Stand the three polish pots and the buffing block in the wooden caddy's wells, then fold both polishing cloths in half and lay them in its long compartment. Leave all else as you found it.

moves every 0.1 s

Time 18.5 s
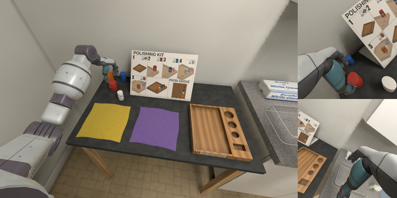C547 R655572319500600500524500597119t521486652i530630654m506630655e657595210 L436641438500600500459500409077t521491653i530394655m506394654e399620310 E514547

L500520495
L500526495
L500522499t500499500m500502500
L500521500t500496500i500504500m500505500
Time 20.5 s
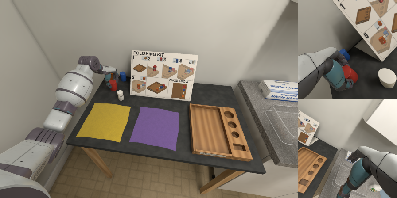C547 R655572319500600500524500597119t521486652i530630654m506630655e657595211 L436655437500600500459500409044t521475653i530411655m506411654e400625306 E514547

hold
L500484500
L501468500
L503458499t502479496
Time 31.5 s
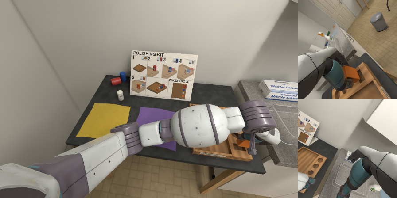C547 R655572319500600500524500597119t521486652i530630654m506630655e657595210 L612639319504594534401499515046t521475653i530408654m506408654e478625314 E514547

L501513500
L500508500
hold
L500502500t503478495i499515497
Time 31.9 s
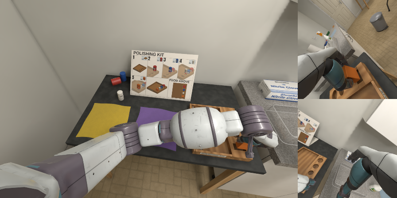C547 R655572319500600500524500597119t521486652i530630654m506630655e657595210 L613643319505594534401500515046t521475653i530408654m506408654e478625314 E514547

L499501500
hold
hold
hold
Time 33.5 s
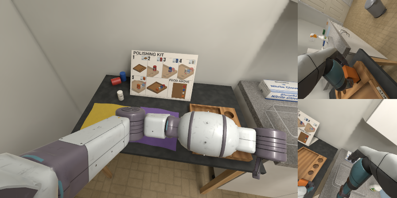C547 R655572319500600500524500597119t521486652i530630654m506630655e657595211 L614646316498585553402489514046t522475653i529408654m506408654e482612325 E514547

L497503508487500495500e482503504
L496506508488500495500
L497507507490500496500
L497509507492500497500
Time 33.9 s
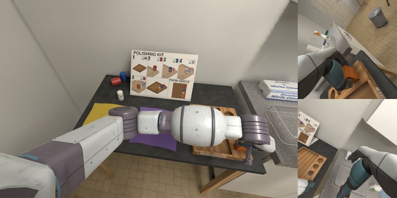C547 R655572318500600500524500597119t521486652i530630654m506630655e657595210 L613649318504593537401498515046t521475653i529408654m506408654e475614325 E514547

L497509505
L498509503
hold
hold
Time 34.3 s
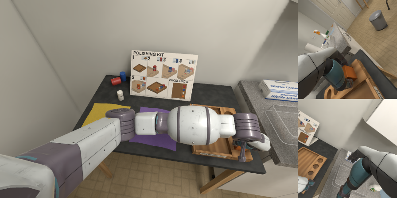C547 R655572318500600500524500597119t521486652i530630654m506630655e657595210 L612652319506594534401500516046t522475653i529408654m506408654e473616324 E514547

hold
Lt501484497i500511498m501505498
Lt500494499i500504499m500502499
Lt500501500i500499500m499500500
Lm499500500
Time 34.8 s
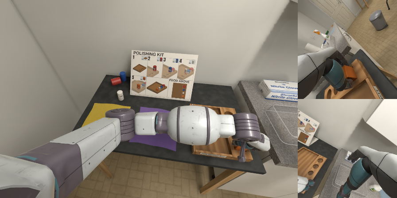C547 R655572319500600500524500597119t521486652i530630654m506630655e657595210 L612652320506594534401500515049t521476653i529406654m505406654e473616325 E514547

Lt500501500m500499500
Li500499500
Lt500503500i500497500m501497500
Lt500507500i500494500m500494500
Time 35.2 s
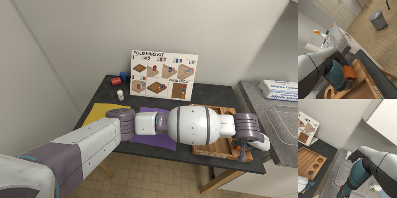C547 R655572318500600500524500597119t521486652i530630654m506630655e657595210 L612652320505594534401500515054t521478653i529404654m506404654e473616325 E514547

L500500500m500495500
Lt500504500i500497500m500498500
L500498500i501500500
L500484500
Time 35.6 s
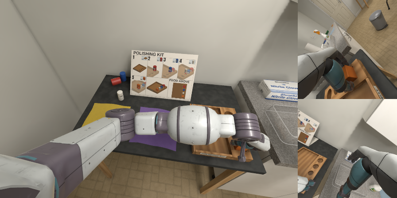C547 R655572318500600500524500597119t521486652i530630654m506630655e657595210 L612652320505594534401500515062t521483653i529400654m506400654e473616325 E514547

L499469501t500502500i500499500m500499500
L495462504499499499500t500505500i500495500m500495500
L488464508498497498500t500506500i500494500m500494500
L474476518496493496500
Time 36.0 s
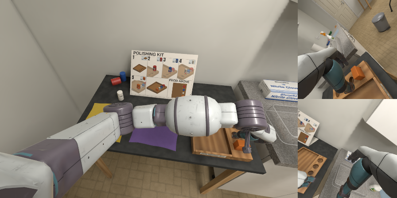C547 R655572319500600500524500597119t521486652i530630654m506630655e657595211 L608636322507594533401503512072t521488653i530396654m506396654e471611328 E514547

L461488527494489493500e453508503
L453497532493487491500e442514498
L451499533494486491500e441515493
L451501532494486491500e442514489
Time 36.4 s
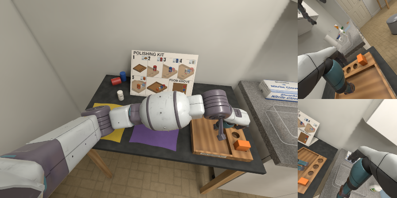C547 R655572318500600500524500597119t521486652i530630654m506630655e658595210 L591634333513596526401514495074t521489653i530395654m506395654e450616328 E514547

L453500532493487491500
L453500532493487491500
L452501532494487491500
L452501532494487491500
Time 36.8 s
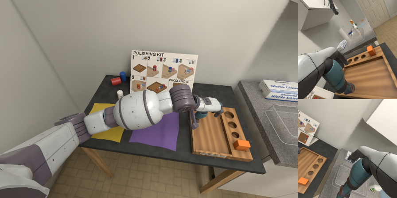C547 R655572319500600500524500597119t521486652i530630654m506630655e657595210 L568634349523595519408528472074t521489653i530395654m506395654e425620321 E514547

L452501533493487492500
L452500532493486492500
L452501531494486491500
L453501531494487491500
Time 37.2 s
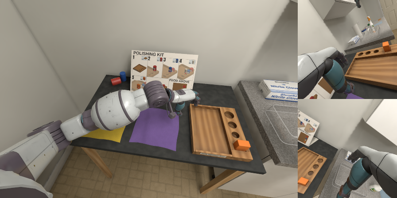C547 R655572319500600500524500597119t521486652i530630654m506630655e657595210 L551633361531594515419535453074t521489653i530395654m506395654e405622312 E514547

L453500532494487491500e460495480
L452500532493487491500
L452501531493487491500
L452501531494486492500
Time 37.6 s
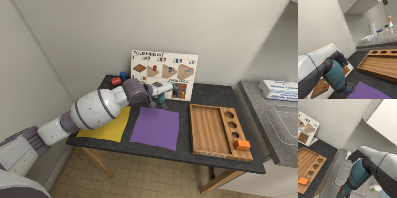C547 R655572319500600500524500597119t521486652i530630654m506630655e657595210 L531633374542590512435539435074t521489653i530395654m506395654e389620303 E514547

L452501531494486492500
L453500531494487491500
L453500531493487491500
L452501531493486491500
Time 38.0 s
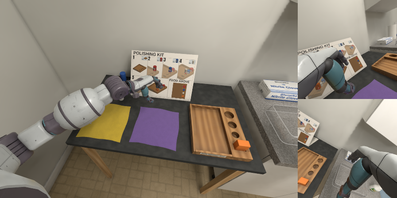C547 R655572319500600500524500597119t521486652i530630654m506630655e657595211 L508633389552584512457539418074t521489653i530395654m506395654e378617295 E514547

L453501531494486491500
L453501531494487492500
L453500530494487492500
L453501531494487491500
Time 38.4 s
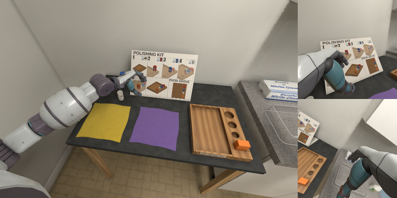C547 R655572319500600500524500597119t521486652i530630654m506630655e657595210 L487633403560578515479534409074t521489653i530395654m506395654e370615289 E514547

L453502531494487492500e489494492
L454502531494487492500
L455503532494487492500
L455506532494487492500
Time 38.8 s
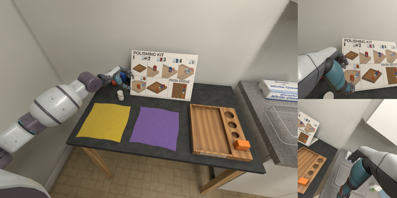C547 R655572319500600500524500597119t521486652i530630654m506630655e657595211 L468633417567572520501526404074t521489653i530395654m506395654e367613286 E514547

L456506533494486491500
L457508534493486491500
L459511534493486491500
L460512535493486491500
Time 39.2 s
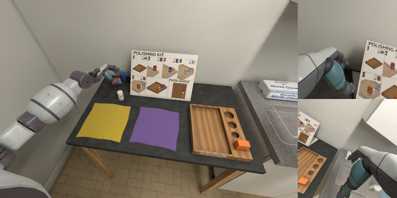C547 R655572319500600500524500597119t521486652i530630654m506630655e657595211 L449637432572564527523514404074t521489653i530395654m506395654e368614287 E514547

L460513535493486491500
L462515535494486492500
L467519531495488493500
L478520521496492496500
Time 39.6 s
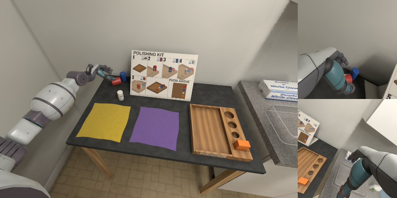C547 R655572319500600500524500597119t521486652i530630654m506630655e657595210 L434643446574558534541502409074t521489653i530395654m506395654e374617291 E514547

L489517511498495498500
L496512504
L499507501
L500502501
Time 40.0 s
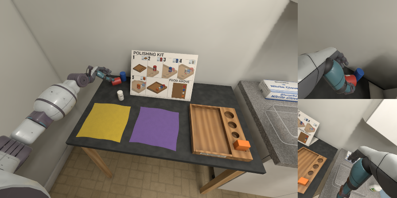C547 R655572319500600500524500597119t521486652i530630654m506630655e657595211 L431648448574557535543500410074t521489653i530395654m506395654e377618293 E514547

hold
hold
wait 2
L502510501500499500500e503503501
L505520502e507506501
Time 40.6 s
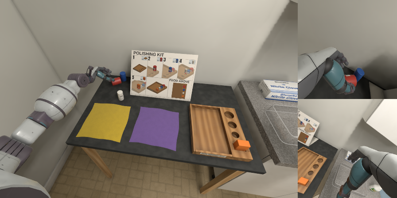C547 R655572319500600500524500597119t521486652i530630654m506630655e657595211 L432649448573557536544500410074t521489653i530395654m506395654e377619293 E514547

L505525502500499500500e509508501
L504520503t500496500i500503500m500502500
L503519502t500493500i500506500m500505500
L503516501
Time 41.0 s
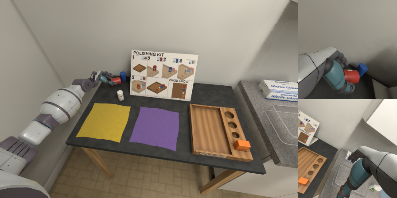C547 R655572318500600500524500597119t521486652i530630654m506630655e657595210 L434658449573557537544500410069t521486653i530397654m506397654e381621293 E514547

L501510500i500504500m500505500
Lt500497500m500501500
L500501500t501490500i500507500m500503500
Lt500499500i500503500
